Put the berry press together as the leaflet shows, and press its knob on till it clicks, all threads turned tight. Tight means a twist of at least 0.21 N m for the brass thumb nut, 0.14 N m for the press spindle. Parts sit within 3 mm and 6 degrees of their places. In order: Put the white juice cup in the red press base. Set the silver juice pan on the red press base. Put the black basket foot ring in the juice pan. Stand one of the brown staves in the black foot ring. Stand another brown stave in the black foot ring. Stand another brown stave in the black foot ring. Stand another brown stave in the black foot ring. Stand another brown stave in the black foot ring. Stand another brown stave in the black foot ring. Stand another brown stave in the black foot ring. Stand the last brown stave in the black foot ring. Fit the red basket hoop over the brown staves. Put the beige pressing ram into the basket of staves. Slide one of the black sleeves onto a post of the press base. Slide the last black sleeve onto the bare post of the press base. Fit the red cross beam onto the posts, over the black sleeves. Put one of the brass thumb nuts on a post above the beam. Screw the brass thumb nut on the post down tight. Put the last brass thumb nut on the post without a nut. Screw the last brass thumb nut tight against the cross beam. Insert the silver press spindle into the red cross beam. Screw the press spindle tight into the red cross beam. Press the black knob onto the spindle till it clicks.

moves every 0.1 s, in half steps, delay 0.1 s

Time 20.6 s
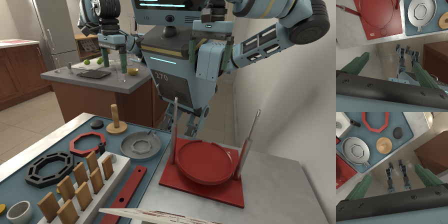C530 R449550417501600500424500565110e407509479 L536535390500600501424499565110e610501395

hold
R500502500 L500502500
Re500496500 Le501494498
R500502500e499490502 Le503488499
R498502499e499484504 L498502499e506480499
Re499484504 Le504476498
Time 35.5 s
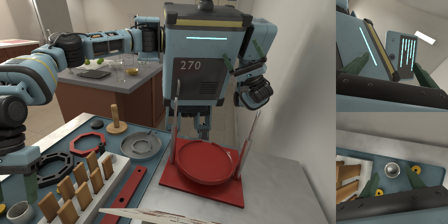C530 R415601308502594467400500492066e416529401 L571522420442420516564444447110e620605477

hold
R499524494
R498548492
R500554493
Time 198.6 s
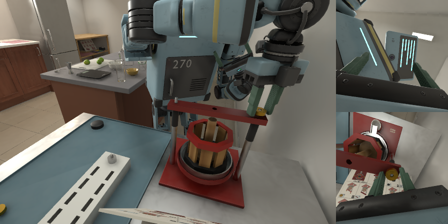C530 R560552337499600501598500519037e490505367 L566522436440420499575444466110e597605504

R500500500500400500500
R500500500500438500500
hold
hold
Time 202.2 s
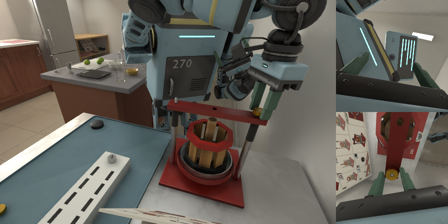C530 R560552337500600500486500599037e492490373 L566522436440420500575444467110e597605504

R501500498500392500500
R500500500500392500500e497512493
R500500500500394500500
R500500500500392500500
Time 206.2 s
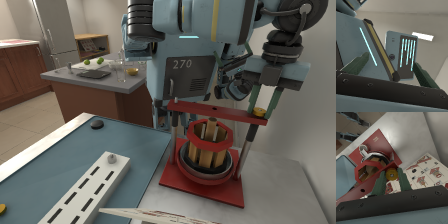C530 R560553337500600501571501430029e489503368 L566522436440420500575444467110e597605504

R500498500500608500500
R500498500500606500500e501488503
R500498500500608500500
R500498500500608500500e502486504
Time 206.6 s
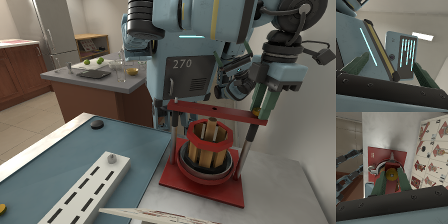C530 R560553337500600501508501400029e489501368 L566522436440420499575444466110e597605504

R500498500500608500500
R500498500500608500500
R500498500500608500500e504486505
R500498500500608500500
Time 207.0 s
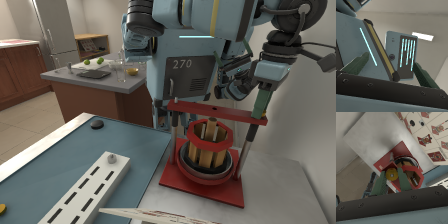C530 R560553337500600501433500426029e489499369 L566522436440420499575444466110e597605504

R500498500500608500500
R500498500500608500500e505486506
R500498500500606500500
R500498500500608500500e504484508
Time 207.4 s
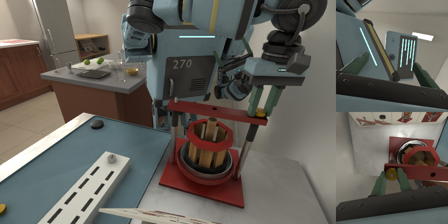C530 R560553337500600501400500499029e490496370 L566522436440420499575444466110e597605504

R500498500500608500500
R500498500500608500500
R500498500500606500500e507484507
R500498500500606500500
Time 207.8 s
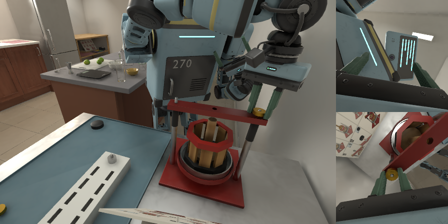C530 R560553337500600501439499579029e491493372 L566522436440420499575444466110e597605504

R500498500500594500510
R500498500500520500508e502494504
R500498500500438500500
R500502500500402500500
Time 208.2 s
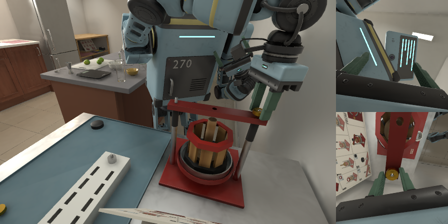C530 R560553337500600501492499600036e492490373 L566522436440420499575444466110e597605504

R500504500500398500500e496514492
R500500500500398500500
R500498500500396500500
R498500499500398500500e497512493
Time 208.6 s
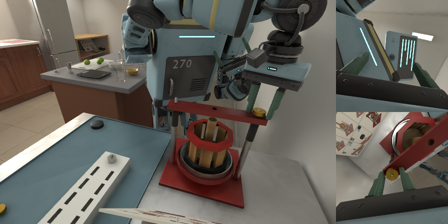C530 R560553337500600501422500563037e491494371 L566522436440420499575444466110e597605504

R498500499500398500500
R502500501500396500500
R500502500500396500500e499508497
R500500500500396500500
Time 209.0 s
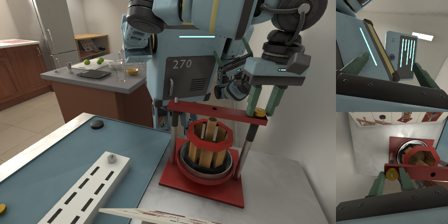C530 R560553337500600501401500490037e490497370 L566522436440420499575444466110e597605504

R500498500500398500500
R500502500500398500500e498510496
R500500500500396500500
R500498500500396500500
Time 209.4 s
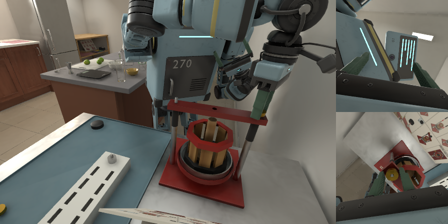C530 R560553337500600501437501422037e490499369 L566522436440420499575444466110e597605504

R500500500500396500500e499508497
R500502500500398500500
R500500500498398499500
R500498500498396499500e498506499
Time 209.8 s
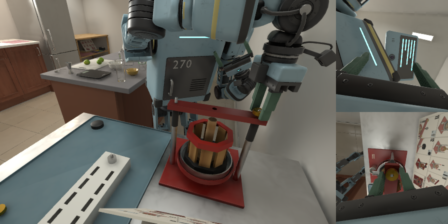C530 R560553337500600501510501401037e490501368 L566522436440420499575444466110e597605504

R500500500500396500500
R500500500500398500500
R500504500500398500500e499506497
R500498500500398500500
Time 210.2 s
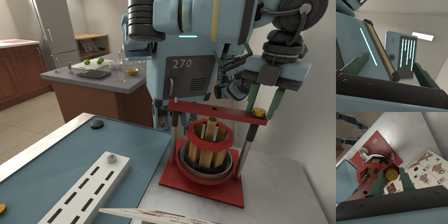C530 R560553337500600501578501437037e489503368 L566522436440420499575444466110e597605504

R500500500500396500500
R500500500500398500500e499506497
R500500500500398500500
R500500500498396499500
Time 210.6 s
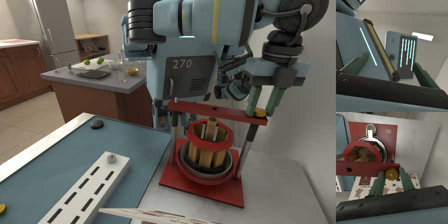C530 R560553337500600501600500501037e490505367 L566522436440420499575444466110e597605504

R500500500498410499481e497500501
R500500500500484500500
R502498501500562500500
R500498500500596500500
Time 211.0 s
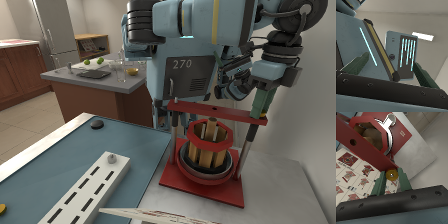C530 R560553337500600501582500557029e489505367 L565522436440420500575443467110e597605504

R500498500500602500500e501490503
R500498500500604500500
R500498500500604500500
R500498500500602500500e501490503
